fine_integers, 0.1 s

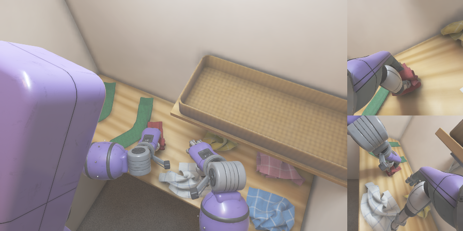R 380 -130 963, 0 0 -100, 65 76 0, 96, tips 15 -12 123, 21 106 124, 4 107 125, -13 107 122. L 434 60 834, 15 5 -99, -93 -34 -15, 4, tips 17 -42 122, 20 -62 126, 3 -60 125, -13 -54 122. Base. Camera 132 -212 1748, 42 26 -87, 44 -90 -5
37993,-13042,96273,-10796,-29483,-12,9600,1506,-1208,12306,2104,10598,12412,396,10653,12525,-1252,10673,12161,43379,5954,83371,-24670,17284,-1366,402,1731,-4187,12239,2013,-6217,12585,346,-5962,12536,-1274,-5395,12180,0,0,0

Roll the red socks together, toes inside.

37991,-13052,96259,-10795,-29479,-11,9600,1492,-1200,12307,2112,10562,12425,393,10631,12533,-1256,10666,12164,43747,6119,83751,-25968,17850,19,0,2121,-7770,10057,1977,-3295,11205,427,-4598,11933,-1267,-5338,12162,-4,12,2
